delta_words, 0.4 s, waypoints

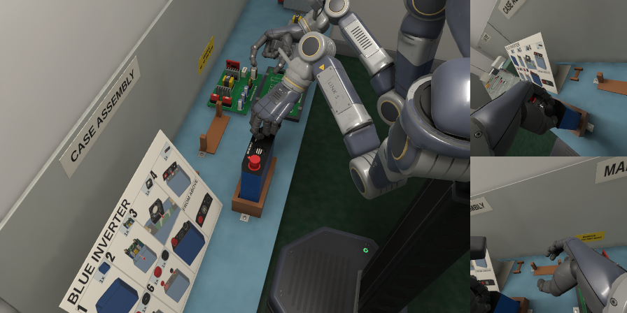R 96 697 863, -40 64 -65, -85 0 52, 50, tips 15 14 124, 24 79 125, 6 80 125, -10 40 66, -21 39 60. L 92 749 675, 0 100 0, 81 0 59, 22, tips 15 -28 124, 24 -64 126, 6 -66 126, -10 -40 66, -21 -39 59. Base. Camera 950, 2 79 62, 100 -2 0

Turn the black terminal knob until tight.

R right 0 tipaway 0 close 1t500500500i500500500r500501498l500500500 L right 0 cw 18 close 17t501491498i499506498m500506498r500500497l500500498 B499500500
